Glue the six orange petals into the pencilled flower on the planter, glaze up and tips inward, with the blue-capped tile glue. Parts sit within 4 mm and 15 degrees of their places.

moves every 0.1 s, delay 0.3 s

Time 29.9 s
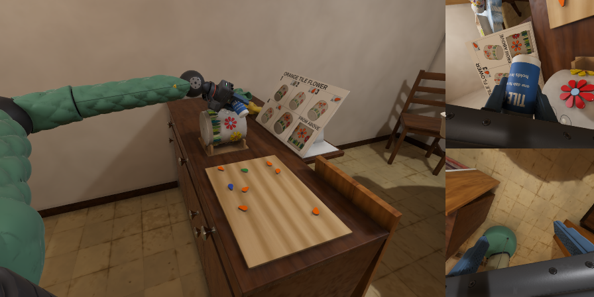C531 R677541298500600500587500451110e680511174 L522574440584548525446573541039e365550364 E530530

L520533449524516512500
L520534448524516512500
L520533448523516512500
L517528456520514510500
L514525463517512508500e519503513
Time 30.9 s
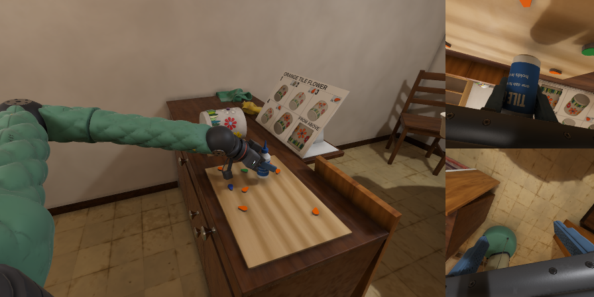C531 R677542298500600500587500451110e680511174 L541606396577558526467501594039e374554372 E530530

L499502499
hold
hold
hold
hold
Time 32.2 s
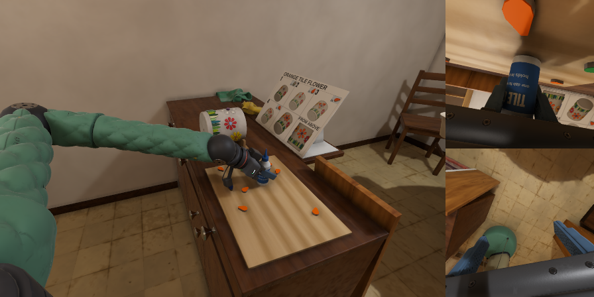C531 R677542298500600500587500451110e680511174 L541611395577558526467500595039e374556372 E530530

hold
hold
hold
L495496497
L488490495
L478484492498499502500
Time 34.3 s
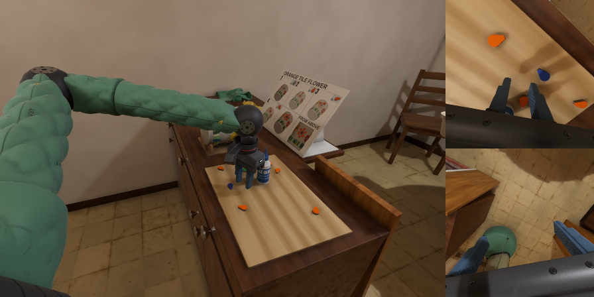C531 R677541298500600500587500451110e680511174 L516612381500600500431500572031e391536379 E530530

L513499485500496500500e519493508
L524499474500492500500e533494513
L534500467500489500500e544494516
L544498464500487500500e557491518
L549499467500486500500e563492517
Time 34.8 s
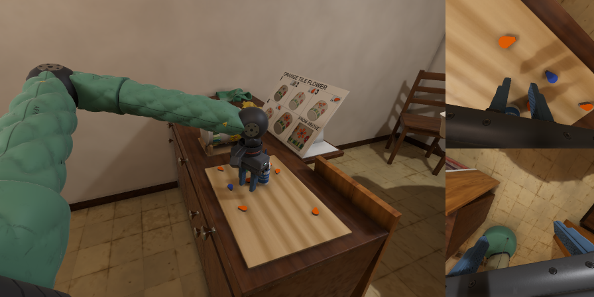C531 R677542298500600500587500451110e680511174 L522613376500600500427500568031e398534382 E530530

L555498471500485500500e569493516
L555499478500486500500e568495512
L555498484500487499500e566496508
L550499490500488499500e558499505
L536499495500491499500e541501503
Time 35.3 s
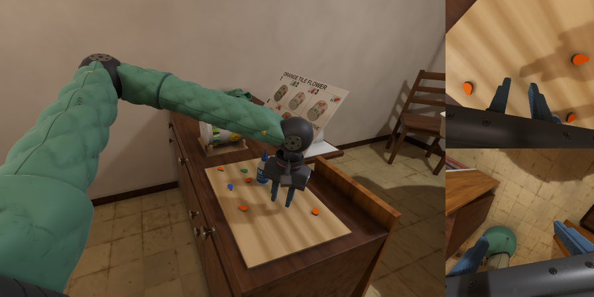C531 R677542298500600500587500451110e680511174 L548613361499600500412499548031e429529390 E530530

L523499497500494499500
L511498499
hold
hold
hold
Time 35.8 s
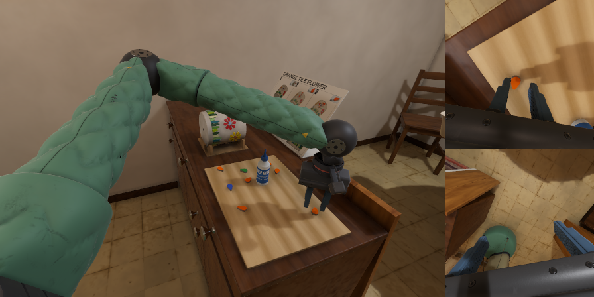C531 R676542298500600500587500451110e679511174 L565613358499600500406500535031e447528391 E530530

L500505499500501500500
L501511498500502500500
L501514498
L500512499
L499507499
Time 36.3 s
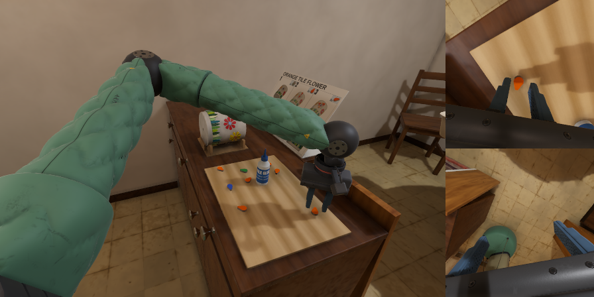C531 R676542298500600500587500451110e680511174 L566615358500600500407500536031e448529392 E530530

hold
hold
L499498500500500500484
hold
hold
hold
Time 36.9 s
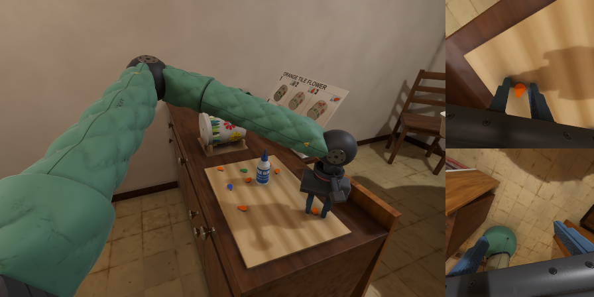C531 R676542298500600500587500451110e679511174 L566619357500600500407500537031e449531392 E530530

hold
L498499499500500499497
L498499499500500499497
L499499500500500500497
L499499500500500500497
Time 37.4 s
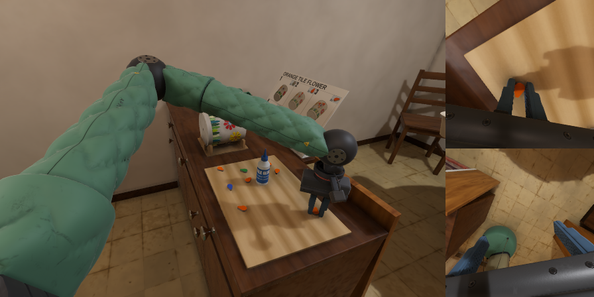C531 R676542298500600500587500451110e679511174 L566619358500600500407500537018e449531392 E530530

L499497500500500500497
L498489500500499500497
L497480505500497500497
L492474520500488500497e489488497
L486473537500479500500
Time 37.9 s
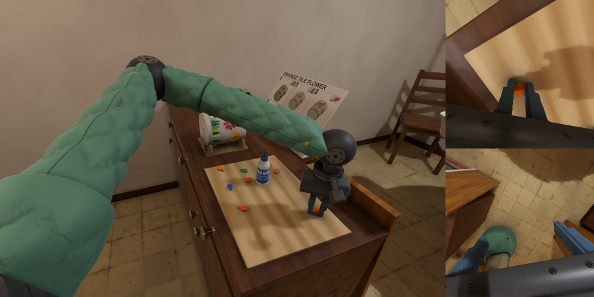C531 R676542298500600500587500451110e679511174 L566617358500600500407500536018e448531392 E530530

L482471550500472500497
L481473554500470500500
L480472557501468500500e477492496
L480472556501468500500e481492496
L481471556501468500500e484492496
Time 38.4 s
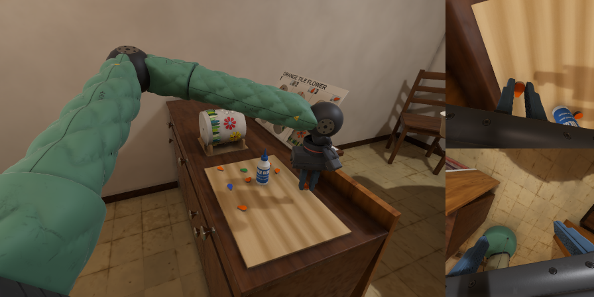C531 R676541298500600500587500451110e680511174 L560604377500600500400500500018e436525390 E530530

L481472555500468500500e488493496
L480473556500468500500e491493496
L480472555501469500500
L480473555501469500500
L479474555501468500500
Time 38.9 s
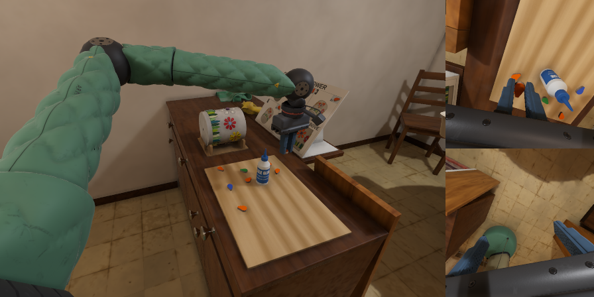C531 R677541298500600500587500451110e680511174 L550590406500600499417500445018e425520387 E530530

L476476556501467500500e501495499
L473478554501468500500e502494499
L469481554501468500497e501496499
L466485552501467500497
L462490550501468500497
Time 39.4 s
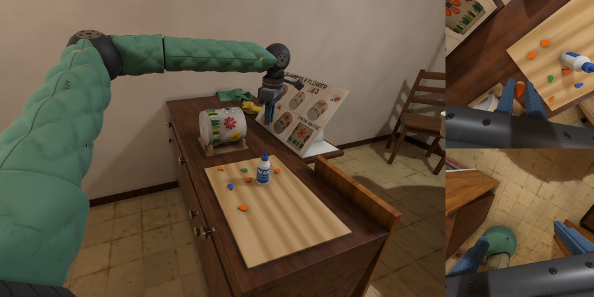C531 R677542298500600500587500451110e680511173 L538578435500600500461500408018e421516385 E530530

L459494549501468500497
L458497546500470500497e500504501
L461499541500473500497
L474504526501482500500
L486510513501490501497
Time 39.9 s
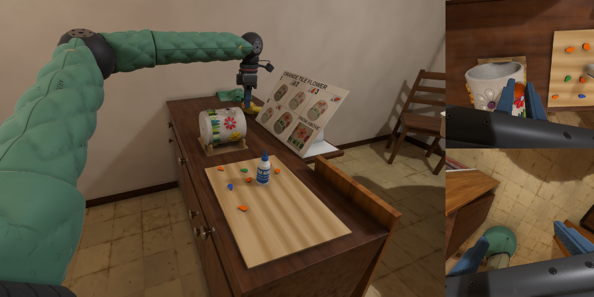C531 R677541298500600500587500451110e680511173 L519573461500600500517500402018e417516384 E530530

L495508504501497501497
L498503501501499500497
L499499499501500500497
L499498499500500500497
L499499499500501500497
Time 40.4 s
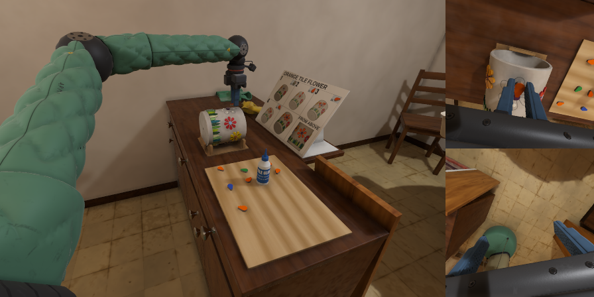C531 R677541298500600500587500451110e680511173 L512576468499600501535501406018e416518384 E530530

L499499499
L499500499
L499502499500500500497
L499506499
L499508500500500499497
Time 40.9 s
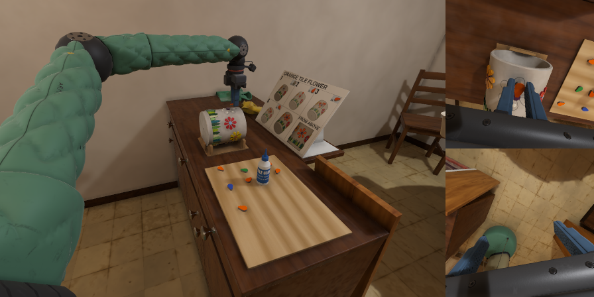C531 R677541298500600500587500451110e680511173 L512576468499600501534501406018e416518384 E530530

L499508500500500499497
L498504499500500500497
hold
L499500499
L499500499500500500497
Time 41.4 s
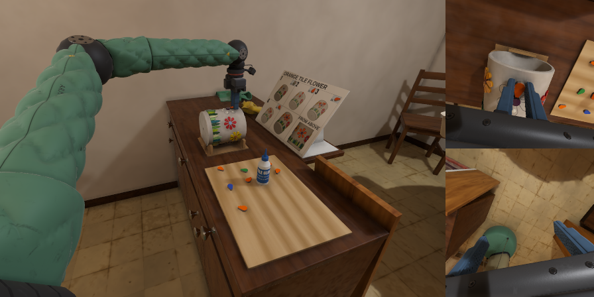C531 R677541298500600500587500451110e680511173 L512580468500600501535501406018e415520384 E530530

L499500499500500500504
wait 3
L498498499
L498492499
L498484499500501500500
L498478494500503500500
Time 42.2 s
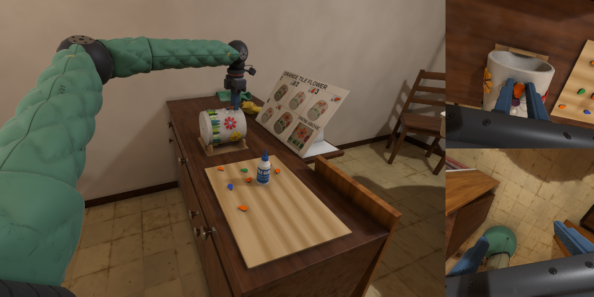C531 R677541298500600500587500451110e680511173 L512580468499600501534501406022e415520384 E530530

L496476487500505500509
L491479472500511500500e487492494
L487484459500518500500e476494491
L484496448499523500500e468502490
L483512446499525500500e466512491
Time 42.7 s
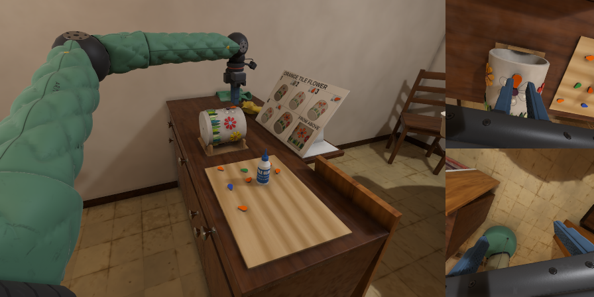C531 R677541298500600500587500451110e680511173 L511572465499600501529501404022e411516382 E530530

L484526448499525500500e468516492
L485533450499525500500e472518493
L486539452499525500500e475520494
L487543456499524500500e480522496
L489546460499524500500e483522497
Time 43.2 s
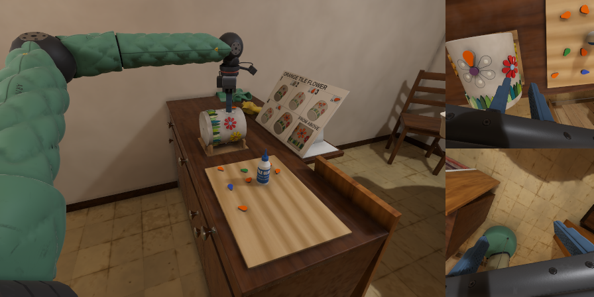C531 R677541298500600500587500451110e680511174 L504576439500600501488501401031e391520375 E530530

L489549463499524500500e486522498
L490547468499523500500e489521499
L492544472499520500500e492518500
L494533480499515500500e496513501
L496522487499510500500
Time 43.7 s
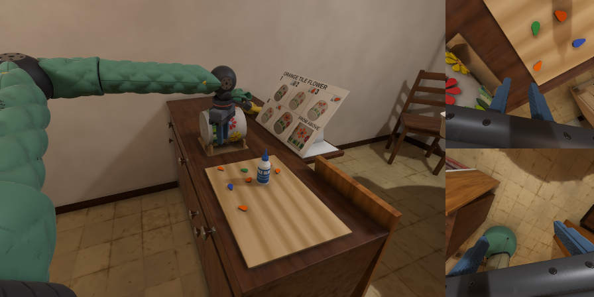C531 R677541298500600500587500451110e680511174 L498600418500600501447501415031e380531372 E530530

L498510493
hold
hold
hold
L499504500
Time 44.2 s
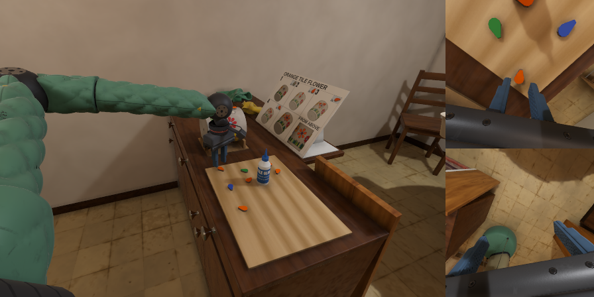C531 R677541298500600500587500451110e680511174 L496613411500600500432499427031e378535372 E530530

L499510500500498499500
L499514500500497499500
L500512500501497500500
L500507500
hold
hold
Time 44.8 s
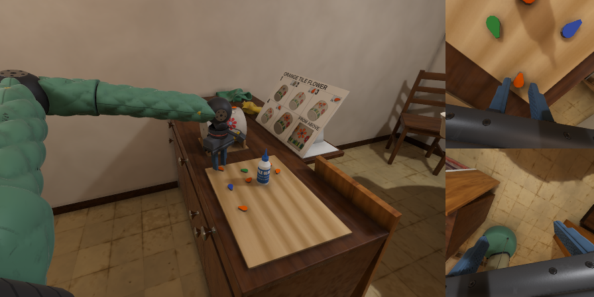C531 R677541298500600500587500451110e680511174 L496617411500600500434500425031e378537372 E530530

L499498499500500500484
hold
hold
hold
hold
hold
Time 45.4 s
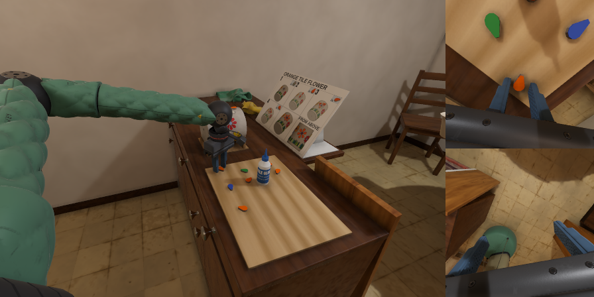C531 R677541298500600500587500451110e680511174 L496619411500600500434500425018e379537372 E530530

L499489500500499500497
L499476503500497500497e505491501
L500461514500489500497e506486501
L500452525500481500497e511483503
L501446534500475500497e514480504
L501444537501472500500
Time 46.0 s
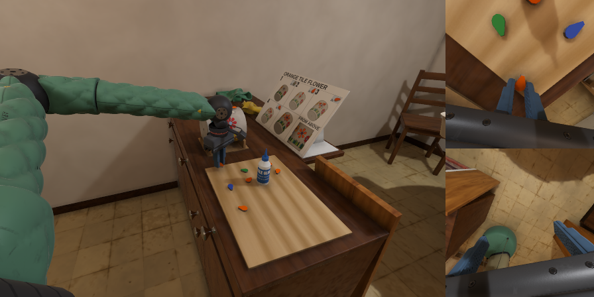C531 R677541298500600500587500451110e680511174 L496610414500600500440500420018e378534372 E530530

L501444540501470500500
L500447544501469500500
L501456550501470500500e531480511
L501467556501469500500e536482513
L501478560501471500500e539488515
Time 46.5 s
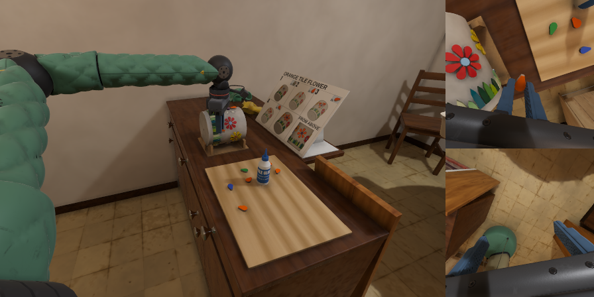C531 R677541298500600500587500451110e680511174 L497582434500600500486500401018e385524373 E530530

L501491557501474500500e539495516
L500503540501483500500e530501513
L500511522501491500497e520505509
L498509508501496500500
L499502501501499500497
